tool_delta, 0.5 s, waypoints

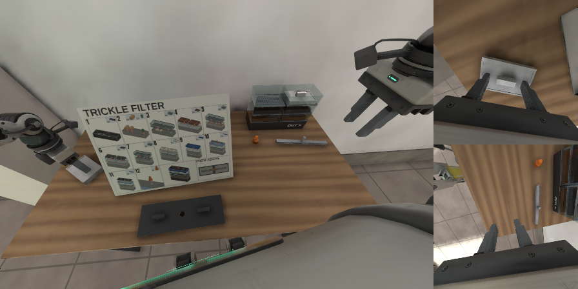R 320 230 238, 0 100 0, -5 0 100, 36. L -511 473 272, 0 100 0, 87 0 -49, 66. Base. Head -15 52. Camera 511, 0 79 62, 100 0 0

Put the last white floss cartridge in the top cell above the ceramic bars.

R500500500 L500500504500500500500 B500500500
